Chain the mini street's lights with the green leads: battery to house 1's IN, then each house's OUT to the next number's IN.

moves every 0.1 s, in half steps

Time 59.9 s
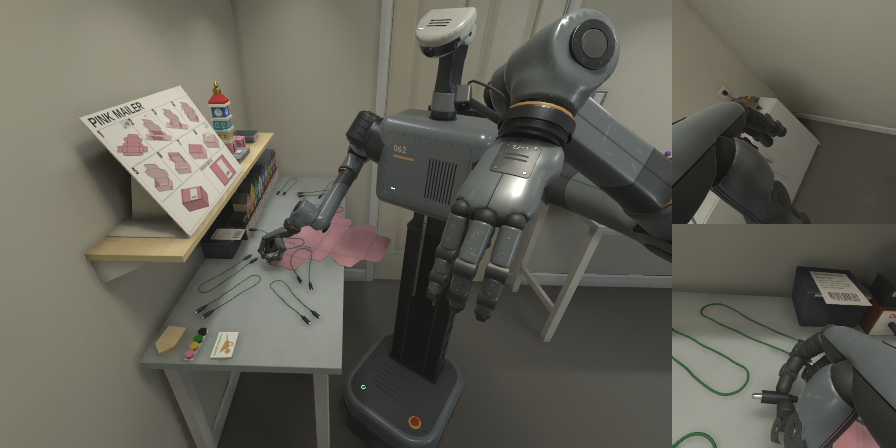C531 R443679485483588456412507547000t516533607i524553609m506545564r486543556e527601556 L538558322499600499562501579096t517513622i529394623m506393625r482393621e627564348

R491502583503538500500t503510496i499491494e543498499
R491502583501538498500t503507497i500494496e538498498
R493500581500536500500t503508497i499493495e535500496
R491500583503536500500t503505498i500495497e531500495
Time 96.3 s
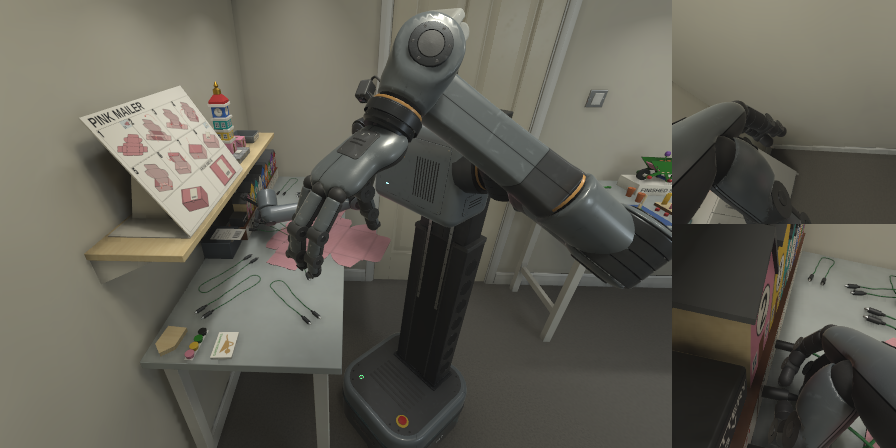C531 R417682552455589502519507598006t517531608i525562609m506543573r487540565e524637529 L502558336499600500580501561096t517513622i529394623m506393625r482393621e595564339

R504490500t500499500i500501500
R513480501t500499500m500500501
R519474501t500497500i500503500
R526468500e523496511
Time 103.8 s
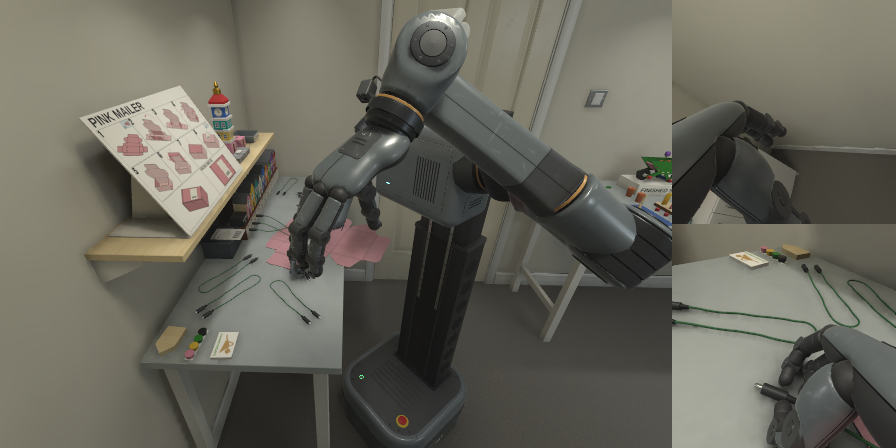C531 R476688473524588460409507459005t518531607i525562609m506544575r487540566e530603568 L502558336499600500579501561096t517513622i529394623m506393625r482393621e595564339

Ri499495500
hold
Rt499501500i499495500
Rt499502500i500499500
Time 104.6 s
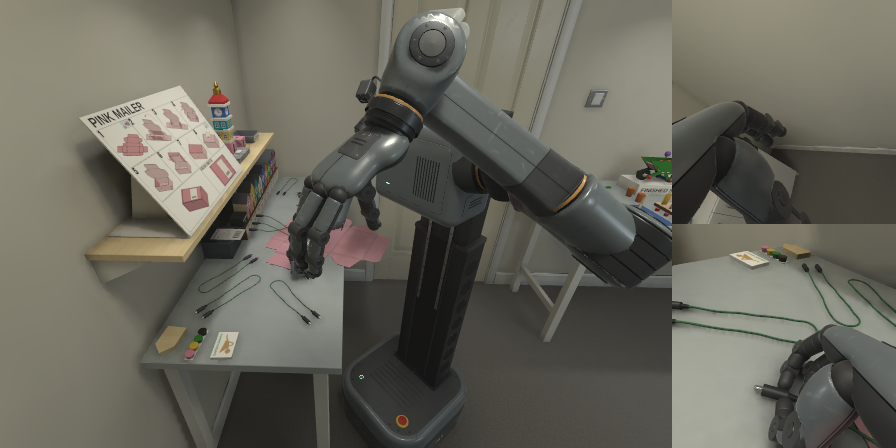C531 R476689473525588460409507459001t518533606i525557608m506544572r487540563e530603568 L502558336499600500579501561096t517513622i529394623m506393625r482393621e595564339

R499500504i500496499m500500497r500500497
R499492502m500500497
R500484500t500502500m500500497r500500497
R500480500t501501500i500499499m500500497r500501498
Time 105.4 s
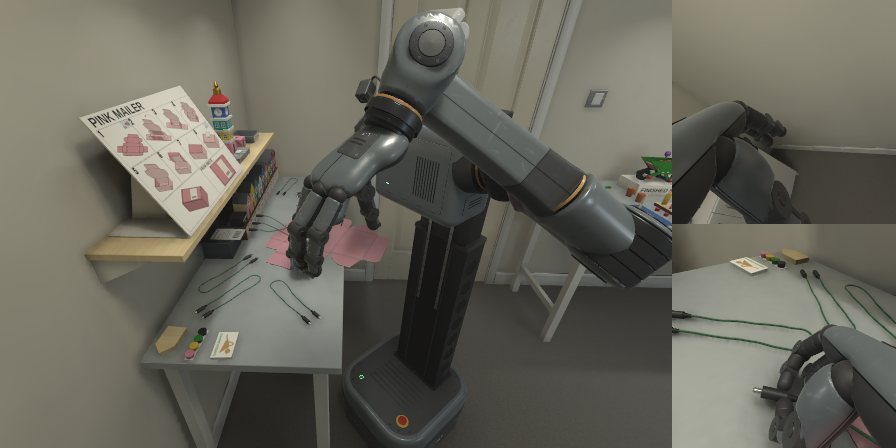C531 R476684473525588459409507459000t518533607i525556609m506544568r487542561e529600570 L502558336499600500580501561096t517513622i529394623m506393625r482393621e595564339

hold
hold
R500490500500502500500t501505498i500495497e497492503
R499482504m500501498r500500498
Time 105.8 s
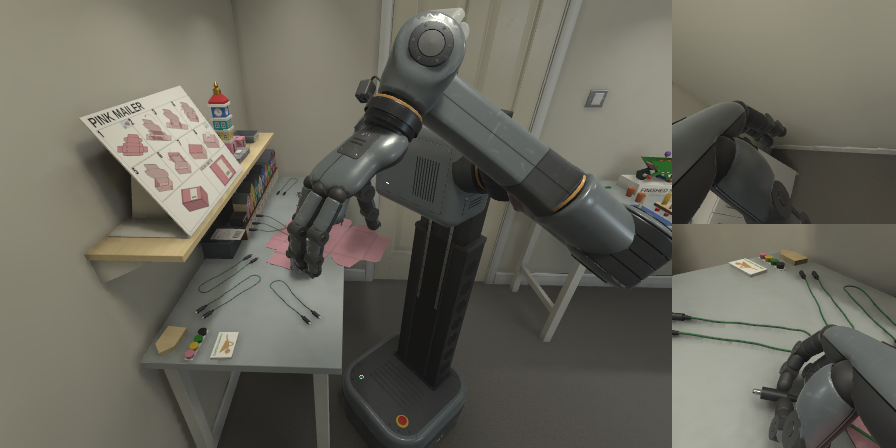C531 R476683473525588459409507460000t518533607i525555609m506544568r487542561e529599570 L502558336499600500580501561096t517513622i529394623m506393625r482393621e595564339

R494476515500508500500t501505498i500495497
R491476529500516500500m500500497r500501497
R485484543501526498500m500500498
R480492555501534498500t501506498i500494497r500501498
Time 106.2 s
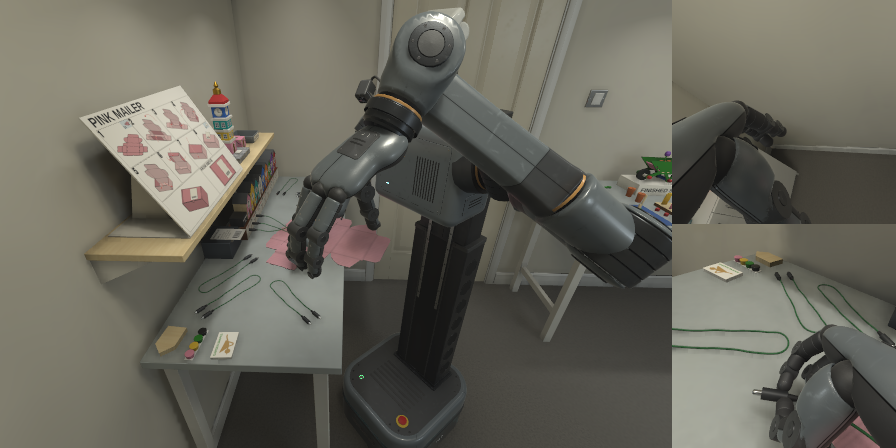C531 R473679480520588456404509474000t517534607i525555609m506544564r486543557e535596571 L502558336499600500579501561096t517513622i529394623m506393625r482393621e595564339

R477498562503536499500m500501499
R477500564503536499500t501507498i499493497
R477502564501538498500t502508497i500492496
R477500562501538498500i499491495
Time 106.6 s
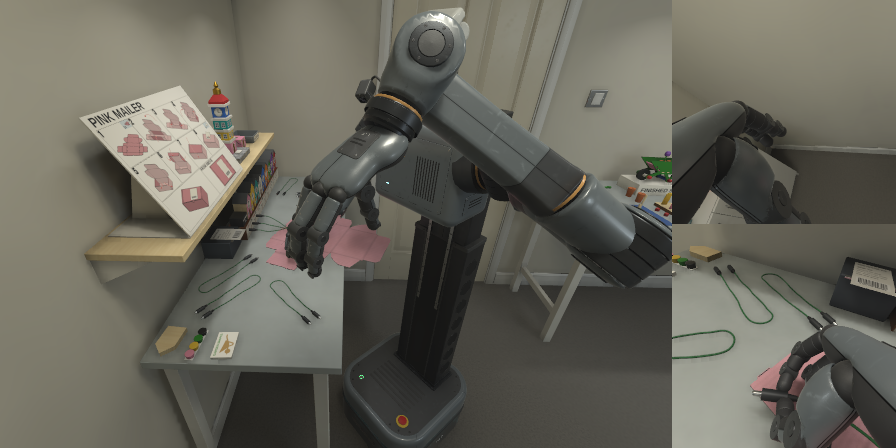C531 R467679494509588453401510501000t517534608i525555609m506545564r486543557e549596569 L502558336499600500580501561096t517513622i529394623m506393625r482393621e595564339

R477500562501538498500t502510496i499491494
R476500561501538498500t502509496e542512480
R476500561501538498500t502508496i499493495
R477500564501538496500t502505498i499495497m500500499
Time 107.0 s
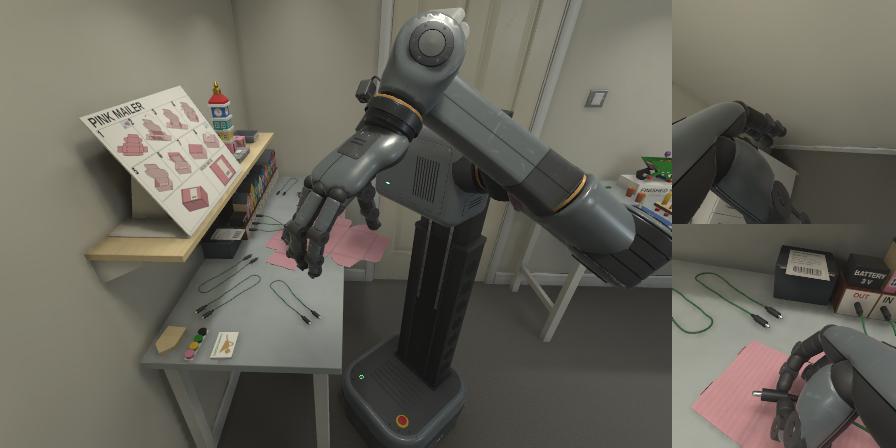C531 R462679507497588452405512528000t516534607i525555609m506545564r486543557e558599565 L502558336499600500580501561096t517513622i529394623m506393625r482393621e595564339

R477500562501538496500
R476500561501538498500
R476498561501536498500
R476498559501536498500e512522481
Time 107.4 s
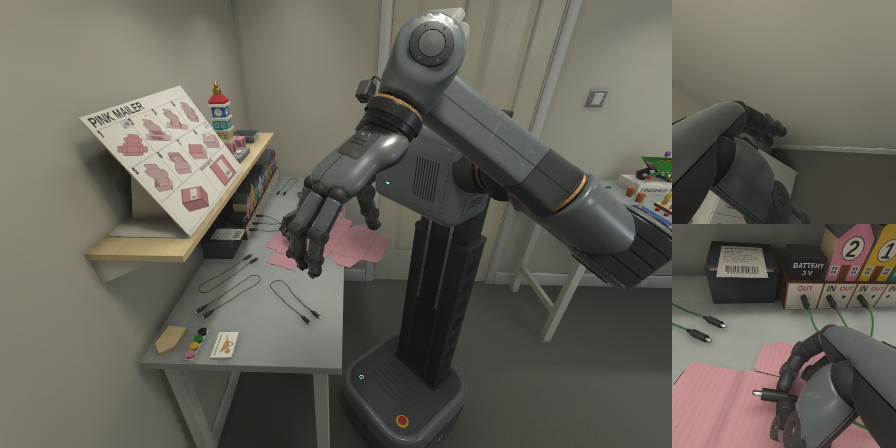C531 R457678519487588454415514550000t517534608i525555609m506545563r486543557e563603560 L502558336499600500580501561096t517513622i529394623m506393625r482393621e595564339

R476500561501538498500e506526479
R474500561501538498500t502505498e502528479
R474500561501538498500e497528480
R476500559501538498500e494528483
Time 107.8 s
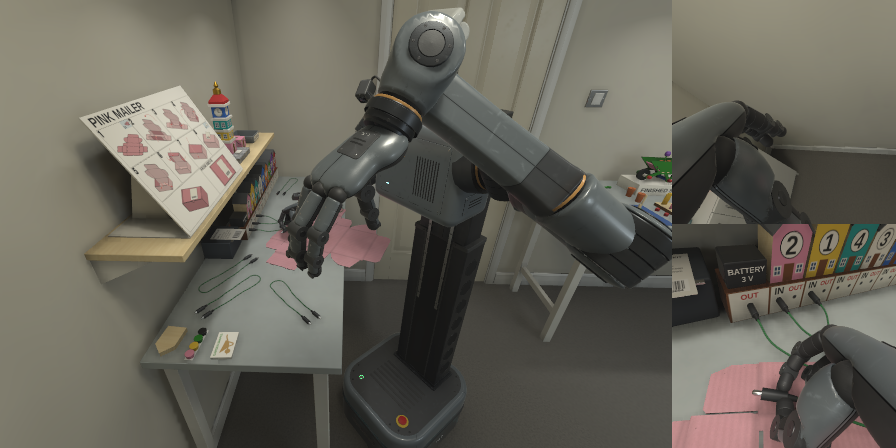C531 R451679534476588460435516574000t517534608i525555609m506545563r486543557e564608556 L502558336499600500580501561096t517513622i529394623m506393625r482393621e595564339

R476498559501538498500
R476498561500538500500
R474500561498538499500
R474500559499538497500t502506497i499494496e474526490
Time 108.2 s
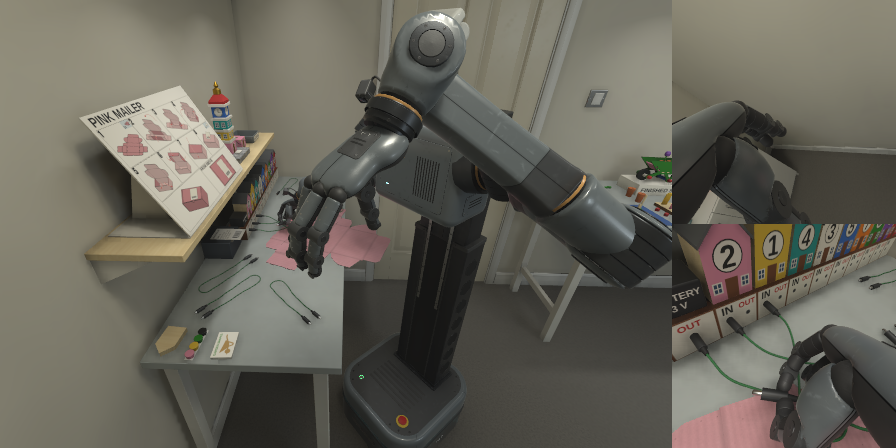C531 R445678548466588467459518589000t517534608i525555609m506545563r486543557e561615552 L502558336499600500580501561096t517513622i529394623m506393625r482393621e595564339

R474498559499538497500t502505498e469524492
R476500561500536500500e467526491
R476500559500536500500i499495497e465526490
R474498559499538497500e458526492
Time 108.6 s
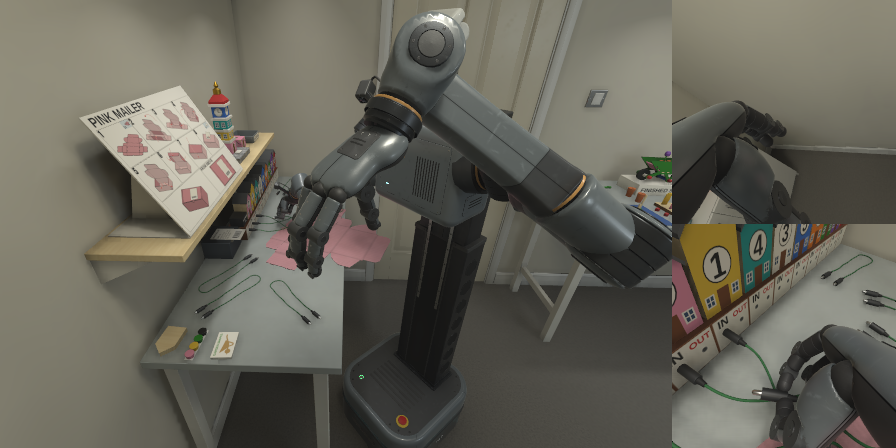C531 R439678561459588476485519597000t517534608i525555609m506545563r486543557e554620550 L502558336499600500580501561096t517513622i529394623m506393625r482393621e595564339

R472498560498538499500t502506497i499494496e454524492
R473500558498536499500t502505498
R474502554498534499500i499495497
R473504545500530500500
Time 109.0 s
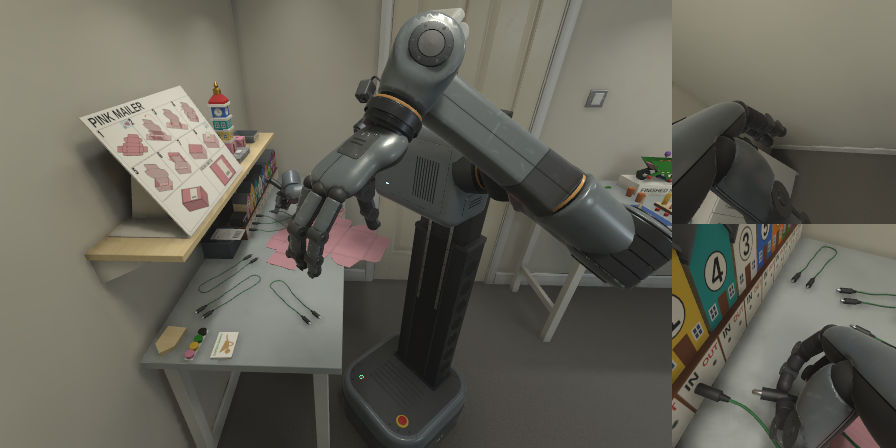C531 R433679574455588485511522597000t517534608i525555609m506545563r486543557e544625549 L502558336499600500580501561096t517513622i529394623m506393625r482393621e595564339

R470510531500520500500
R472514517501510498500
R477514508
R486510503502502501500
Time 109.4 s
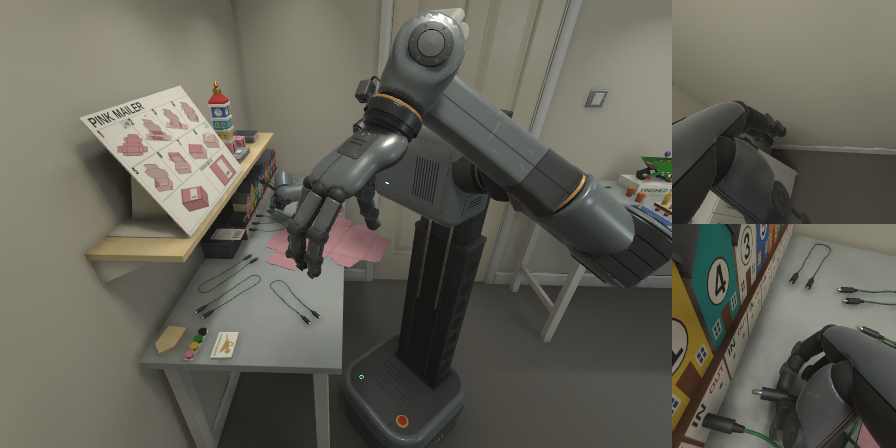C531 R428681577455588489518521596000t517534608i525555609m506545563r486543557e536627548 L502558336499600500580501561096t517513622i529394623m506393625r482393621e595564339

R494506500
hold
hold
hold
R494500500
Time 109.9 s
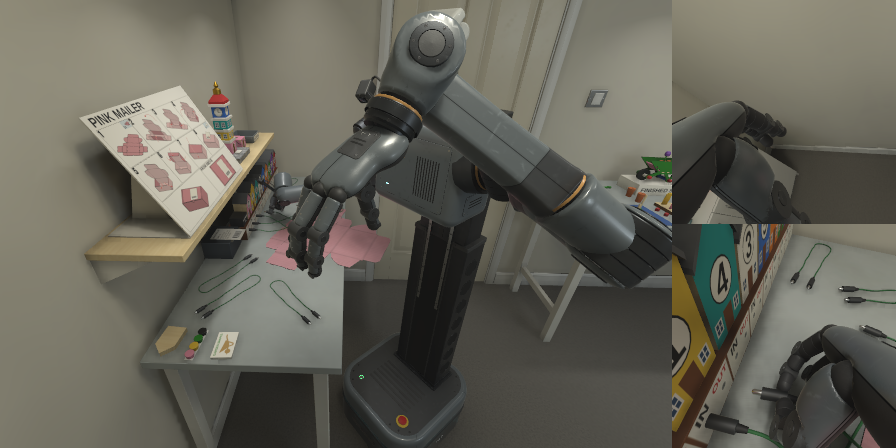C531 R427682577454588489518521596000t517534608i525555609m506545563r486543557e535627547 L502558336499600500579501561096t517513622i529394623m506393625r482393621e595564339

R487502499499502497500
R477502499500504496500
R472502500500506496500e462498502
R475502499
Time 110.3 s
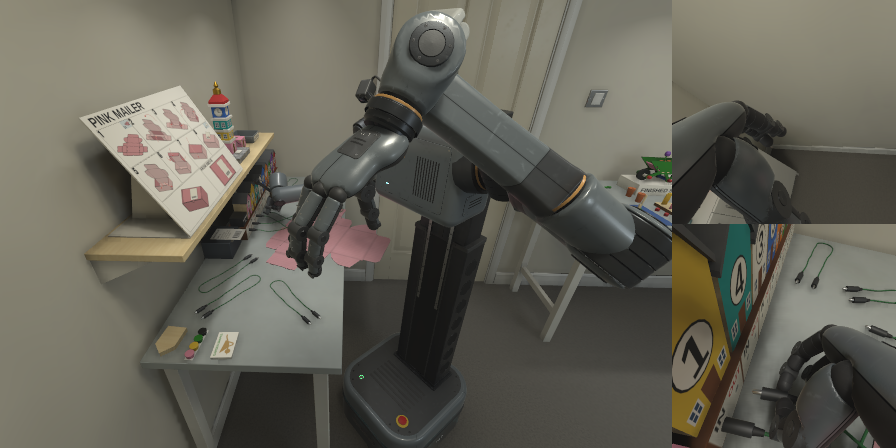C531 R423682577456589490521521595000t517534608i525555609m506545563r486543557e529628547 L502558336499600500580501561096t517513622i529394623m506393625r482393621e595564339

R483502500499502497500
R487500499
R489498500
R491500501
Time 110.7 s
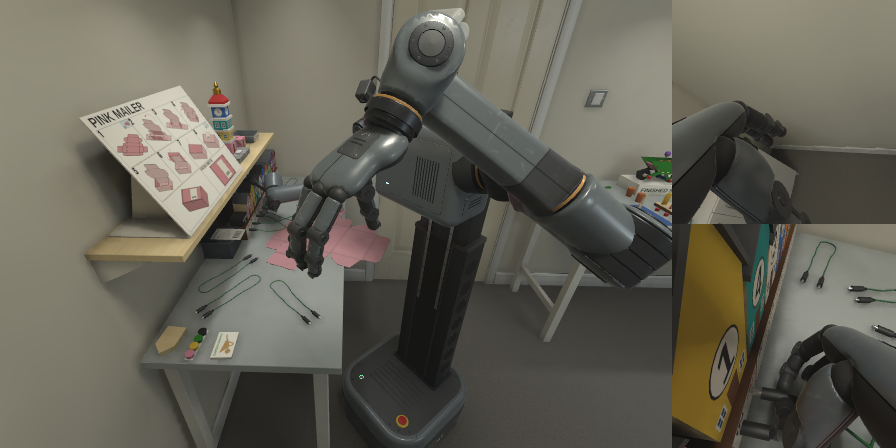C531 R420683577457590490522521595000t517534608i525555609m506545563r486543557e525627547 L502558336499600500580501561096t517513622i529394623m506393625r482393621e595564339

R492500499i499494496
hold
Rt503507498i500493496
R496500500t503508497i500492495
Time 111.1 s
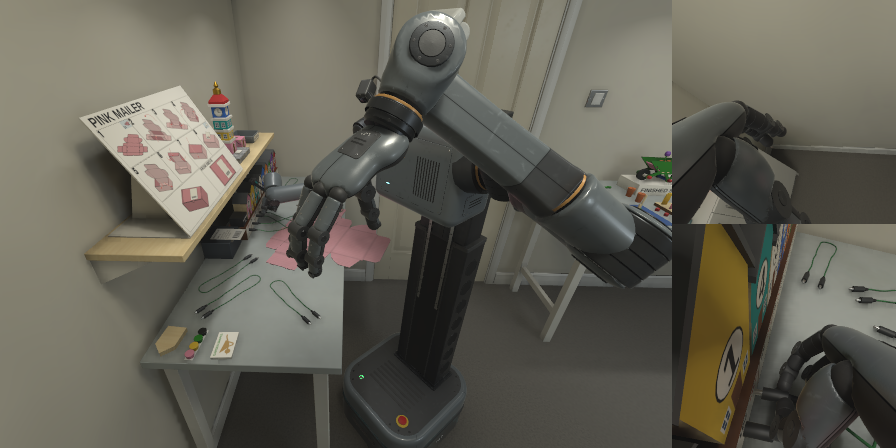C531 R419683578457590490522521595000t517534607i525555609m506545563r486543557e524628547 L502558336499600500580501561096t517513622i529394623m506393625r482393621e595564339

Rt503509496i499491494
R494500498t503510496i499490494 L500500500
Rt504513494i499488492m500500501
R491498494501500503500t504517491i499484488
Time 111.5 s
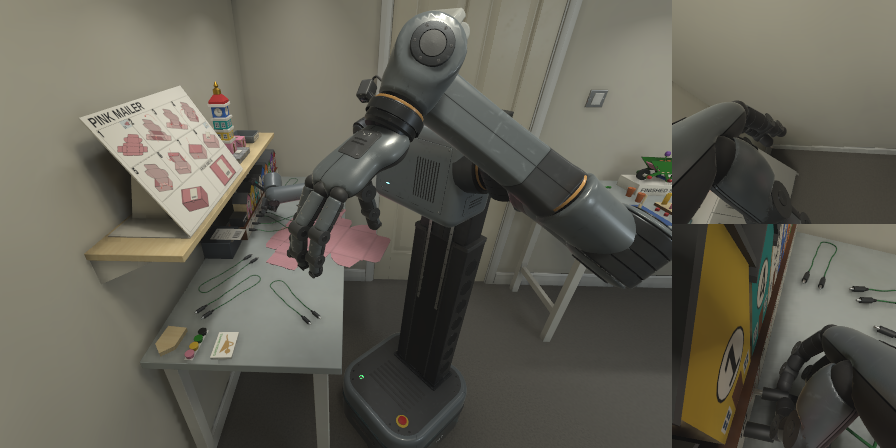C531 R419683578457590490522521595000t517534607i525555609m506545563r486543557e524628547 L503558336499600500580501561096t517513622i529394623m506393625r482393621e595564339

R487496490501502507500t505518491i499483488
R486494488501502507500
R482494486501500507500t505518491i499482487
R480496486501498507500
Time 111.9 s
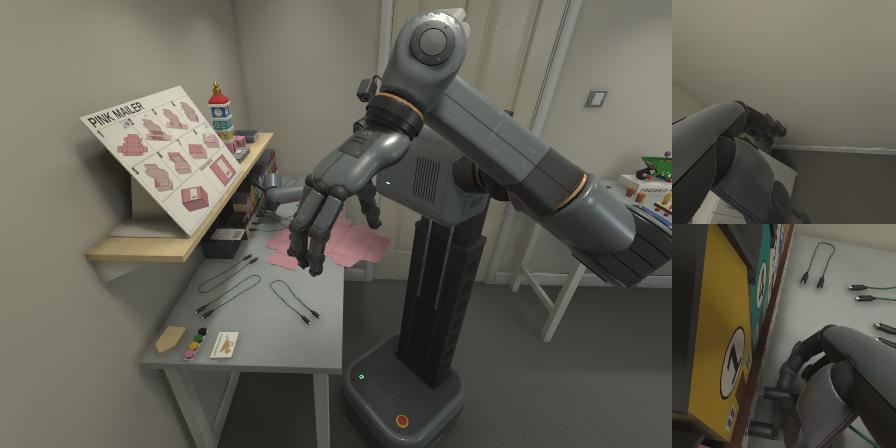C531 R418682577454588492524521595000t516536607i525556610m506545564r486543557e524628546 L503558337499600500580501561096t517513622i529394623m506393625r482393621e595564339

R478496485502498507500
R475496486 L497502497
R475496486500498504500 L497502497
R475496486t505515491
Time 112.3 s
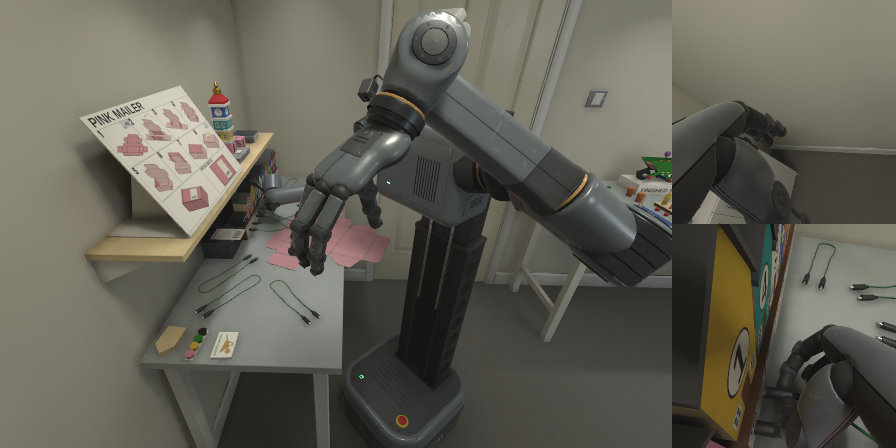C531 R417682577451587493524521595000t515537607i525557610m506545564r486543557e524629545 L503558337499600500580501560096t517513622i529394623m506393625r482393621e595564339

R477498487 L495502496
hold
hold
hold
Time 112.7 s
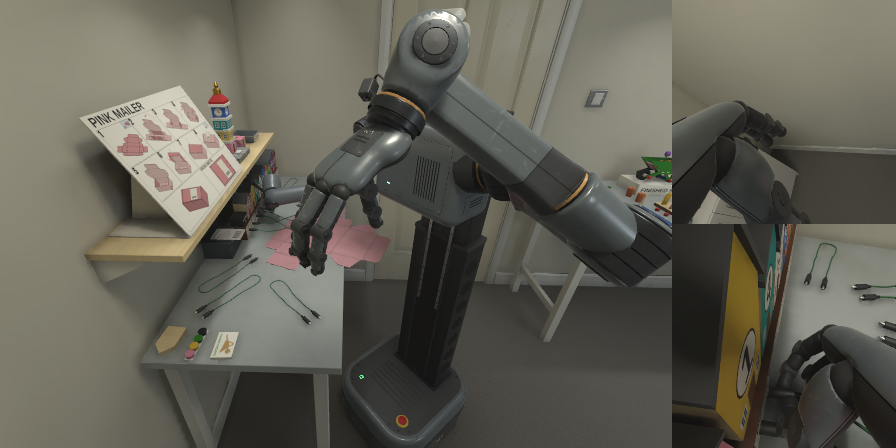C531 R416682577451587493524521595000t514538606i525558611m506545564r486543557e523629545 L503558337499600500580501560096t517513622i529394623m506393625r482393621e595564339

R485498488
hold
Rt506516491i498478484
R491498490t508523484i498472476
R495498491t509524484i498471475 L494504498
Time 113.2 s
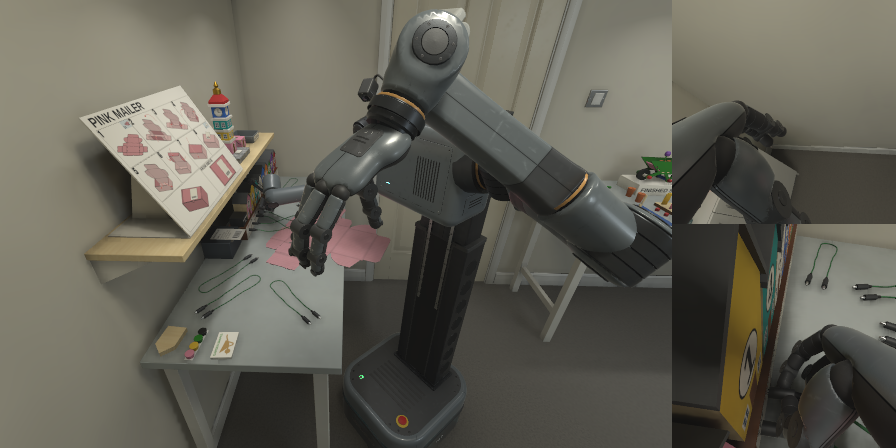C531 R416682577451587493523521595000t514538606i525558611m506545564r486543557e523629545 L503558337499600500580501561096t517513622i529394623m506393625r482393621e595564339

R500500496
R503500497t507520487i498475481
R503500497t503508496i499489494 L499500497
Rt500499500i500501500
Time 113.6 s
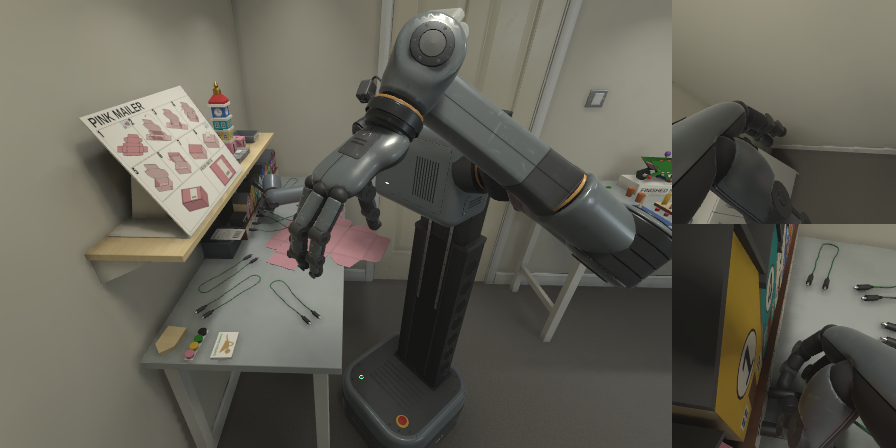C531 R416682577450587492523521595000t513538606i525558611m506545564r486543557e524629545 L502558336499600500579501561096t517513622i529394623m506393625r482393621e595564339

R502500494t500498500
R501500496500500500500t500498500i500502500 L498500499
Rt500497499i500502499
R502502501t500495500i501503499
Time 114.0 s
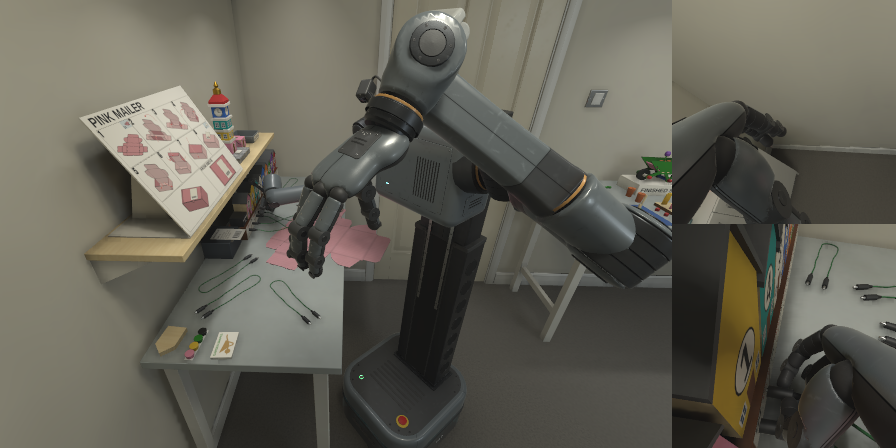C531 R416682576450586492523521595000t514536606i525561611m506545564r486543557e524629545 L502558336499600500579501561096t517513622i529394623m506393625r482393621e595564339

Ri500503499
R500500500t499495501i500502500
hold
R499500497 L503500499
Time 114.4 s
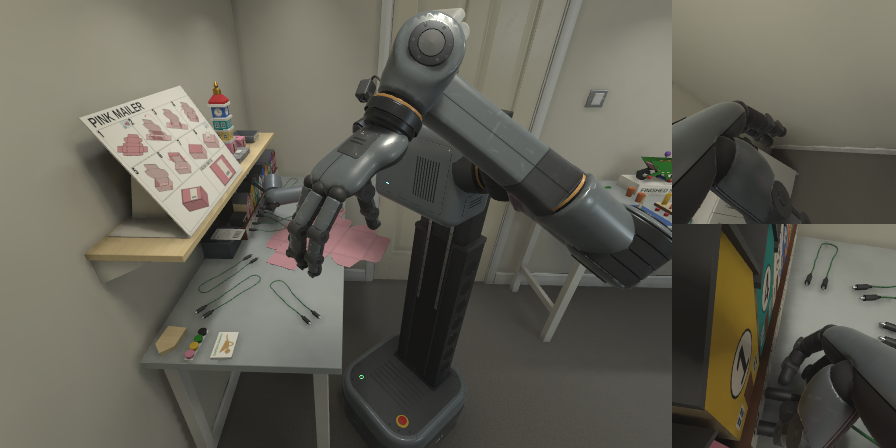C531 R417682577450586492523522595006t514532606i525563610m506545564r486543557e525629545 L502558336499600500579501561096t517513622i529394623m506393625r482393621e595564339

R499496497
R503492499t500497501i500501500m500499502r500499502 L500500500
R511482500t502498501i500500499m500499505r500499505
R519474501t503498501i500502499m500500506r500499505e521492513
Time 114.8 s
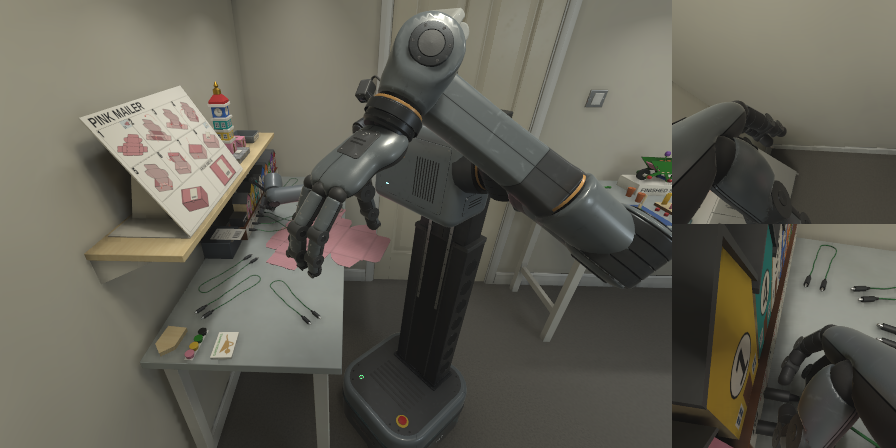C531 R418680576450587492523521595008t514529607i525564610m506544566r487542559e526629545 L502558336499600500580501561096t517513622i529394623m506393625r482393621e595564339

R523468501t503499501i500501499m500500506r500499505
R528466500t502498500i500502499m500500505r500499505
R524474499m500499504r500499504
R517482500t501499500m500500503
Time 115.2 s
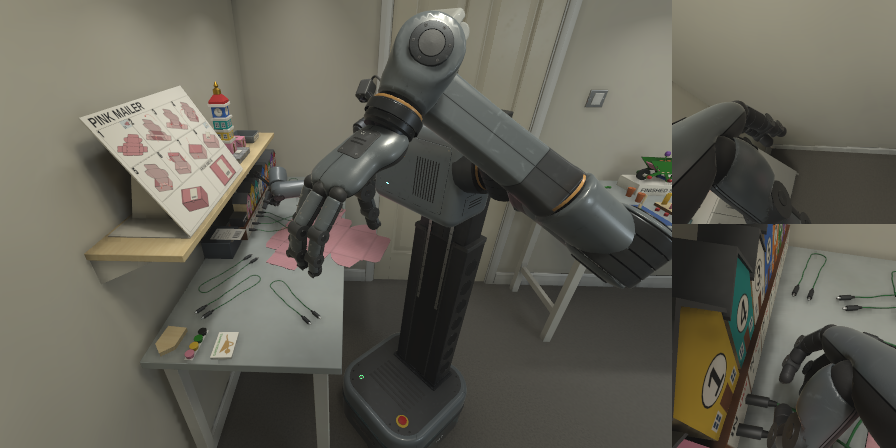C531 R423673576450586492523521595011t517527607i526565609m506544573r487541565e532627548 L502558336499600500580501561096t517513622i529394623m506393625r482393621e595564339

R509492499m500500502r500500501
Rr500500501
hold
hold
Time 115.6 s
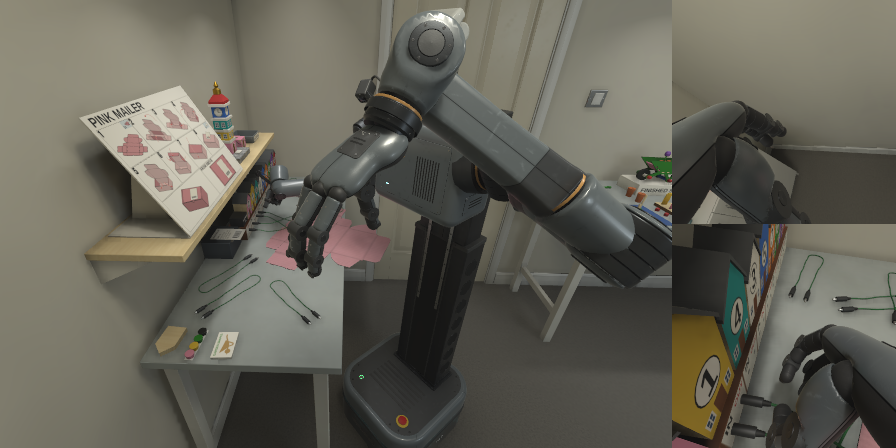C531 R424672576450587492523521595011t517527607i526566609m506544575r487540567e533627548 L502558336499600500580501561096t517513622i529394623m506393625r482393621e595564339

R496508500497506501500t500501500i500499500
R494518500493514501500t500504499i500497499m500500498r500500499
R489528500489522500500t500505500i500496500m500499500r500499500
R487534499488524502500i500496500m500500501r500500501
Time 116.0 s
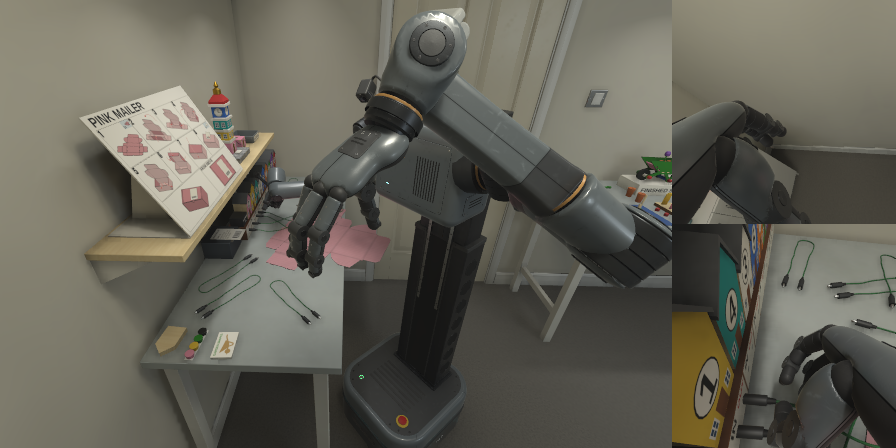C531 R422677576449586493533527590006t517531607i525563608m506543574r487540566e529629545 L502558336499600500579501561096t517513622i529394623m506393625r482393621e595564339

R489534500491518501500i500496501m500500501r500500501
R496530500496510500500
R496522500497504501500t500497500i500499500
R494516500t500501499i500497498m500500499r500500499
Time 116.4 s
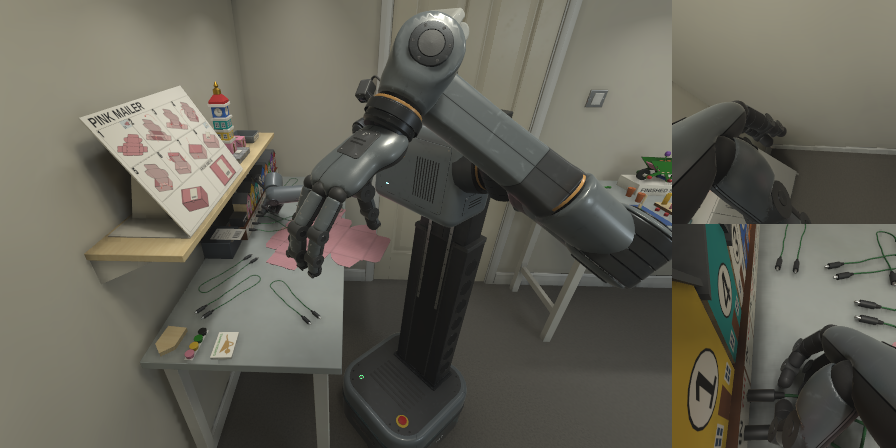C531 R421683576448585493539531587004t517531607i525560609m506544575r487540567e525631542 L502558336499600500579501561096t517513622i529394623m506393625r482393621e595564339

R494508500t500501500i500500499m500501500
R494504500t500502499i500498499m500500499
R494500500t501505498i500495498m500500497r500500498
Rt500501501i500501501m500500501r500500501e498496506
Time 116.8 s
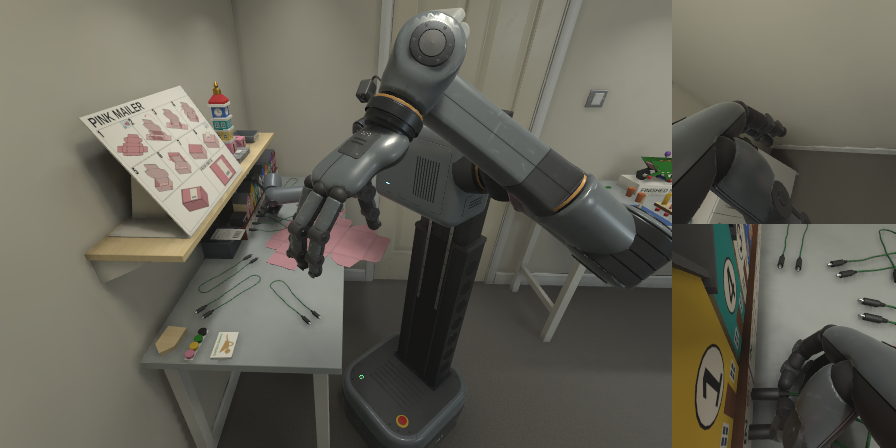C531 R420683576448585493539531587000t517534606i525557607m506544574r487540566e524631542 L502558336499600500580501561096t517513622i529394623m506393625r482393621e595564339

Rr500500501
Rt500499501i500501501m500500502
Rt501504498i500495498m500500498r500500498
Rt501508496i499491496m500500497r500500497
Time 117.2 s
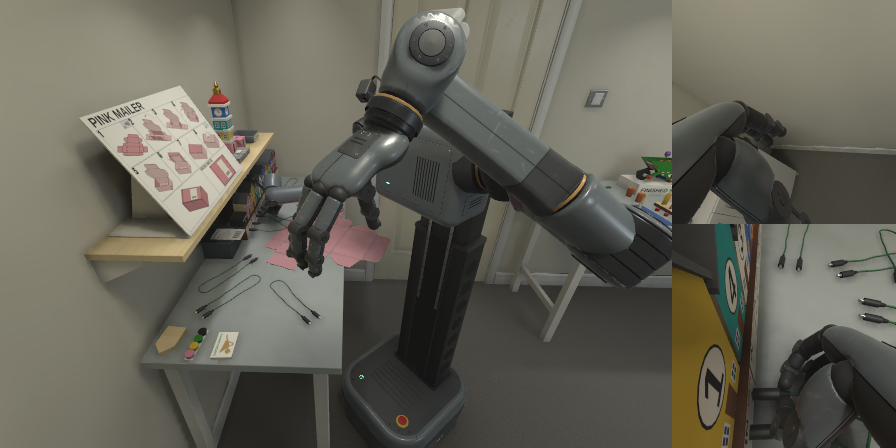C531 R420683576448585493539531587000t517535606i525556607m506544574r487540566e524631542 L502558336499600500580501561096t517513622i529394623m506393625r482393621e595564339

Rt501510496i499491496m500500497r500500497
Rt501506498i500495498m500500497r500500497
Rt501504499m500500497r500500497
Rt501505498i499494497m500500497r500500497
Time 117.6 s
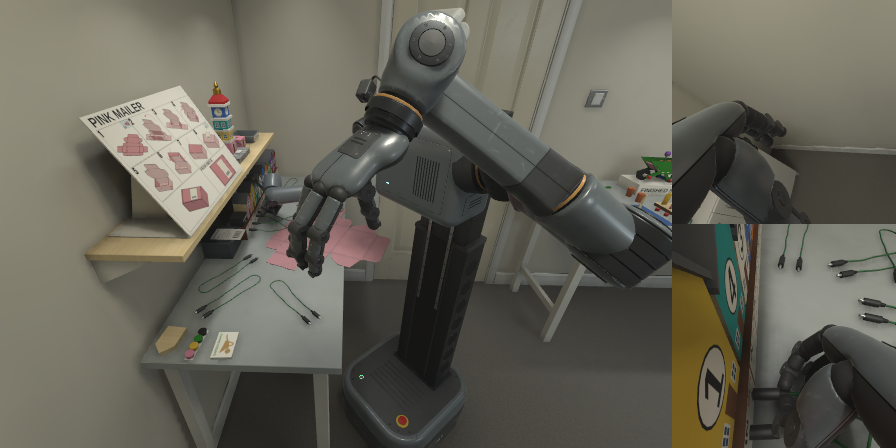C531 R420683577448585493539531587000t517537606i525555608m506544570r487540562e524631542 L502558336499600500580501561096t517513622i529394623m506393625r482393621e595564339

Rt501503499i500496499m500500497r500500497
Rm500500497r500500497
Rt501504499i499495498m500500497
R496500499t502508497i500492496m500500497r500501498
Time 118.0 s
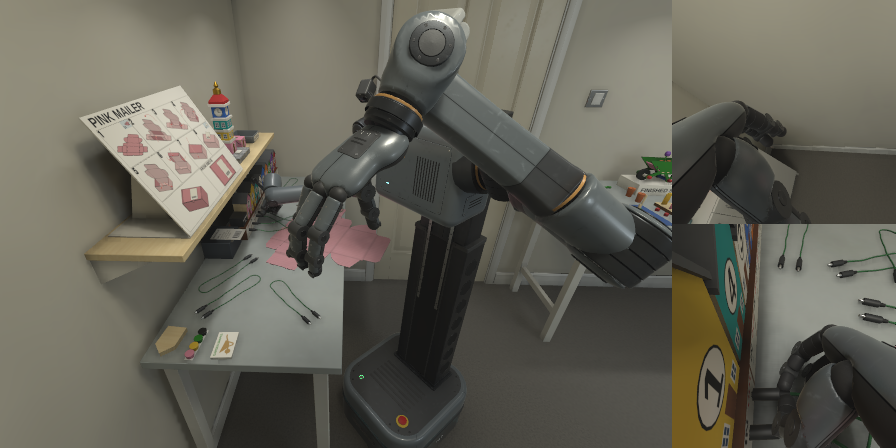C531 R420683577448585493539531587000t517537607i525555609m506544566r487540558e524631542 L502558336499600500580501561096t517513622i529394623m506393625r482393621e595564339

R493500495
R490498494t502510495i499490494m500501498r500501499
R488498493t502511494i499488492r500501499
R484498491t503513493i499486491r500501499
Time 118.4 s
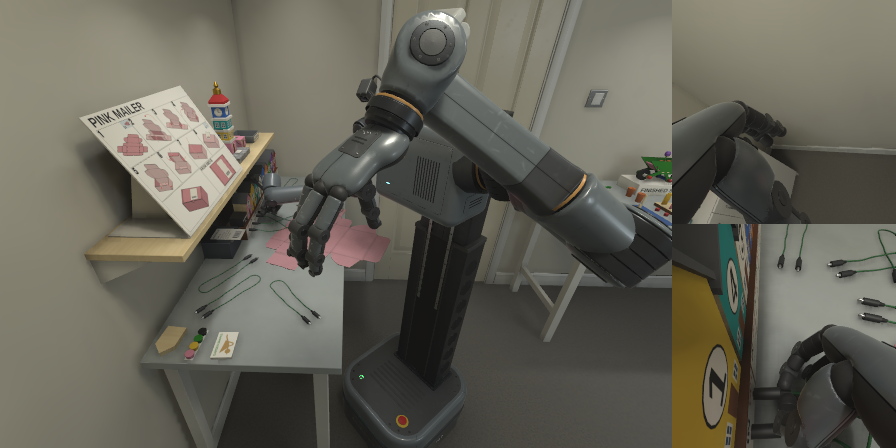C531 R419683576448585494540531586000t516539606i525555609m506545564r487542557e523631542 L502558337499600500580501561096t517513622i529394623m506393625r482393621e595564339

R481498488t504514493i499484490r500501499 L499502497
R481498488t504515492i499483488
R478500489 L497502497
R478500489i499482488
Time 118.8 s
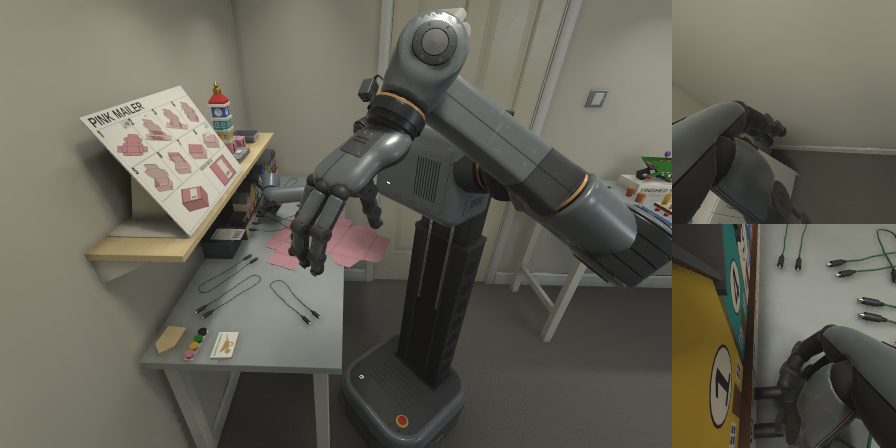C531 R419683576448585494541531586000t516541605i525556609m506545564r486543556e522631542 L503558337499600500580501560096t517513622i529394623m506393625r482393621e595564339

hold
L494502498
hold
Rt505516490i498479485
R484500492t506522485i498474479
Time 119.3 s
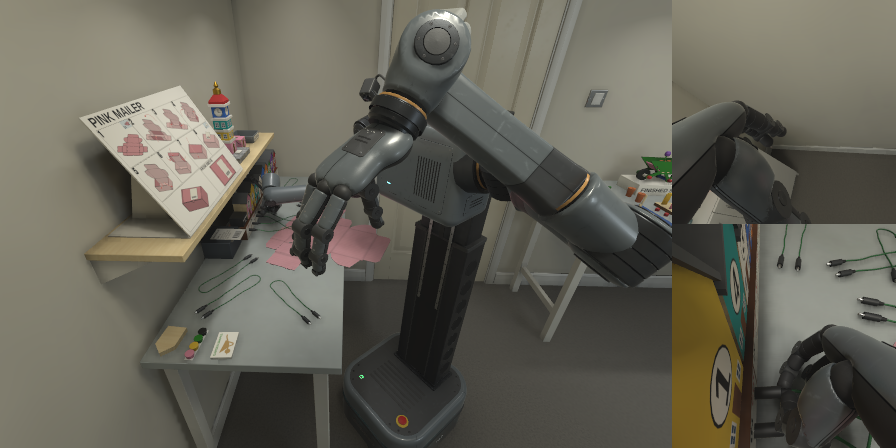C531 R419683576448585494541531586000t516542605i525556609m506545564r486543556e522631542 L503558337499600500580501560096t517513622i529394623m506393625r482393621e595564339

R490500494t507523484i498473477
R495500496
R501500498 L494502498
R501500498i498472476 L496502499
